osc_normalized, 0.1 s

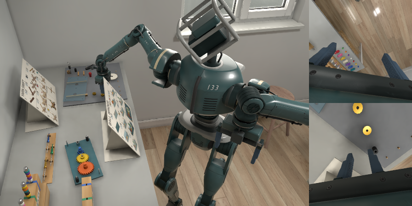R 3 -687 870, 0 0 -100, -98 -20 0, 35. L 358 260 1247, 0 0 -100, -4 100 0, 110. Base. Camera 1011 389 1932, -64 -44 -63, -58 82 2

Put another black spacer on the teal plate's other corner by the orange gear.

[-0.082, 0.027, -0.044, 0.000, 0.000, 0.000, 0.37, 0.000, 0.000, 0.000, 0.000, 0.000, 0.000, -1.00, 0.000, 0.000, 0.000]
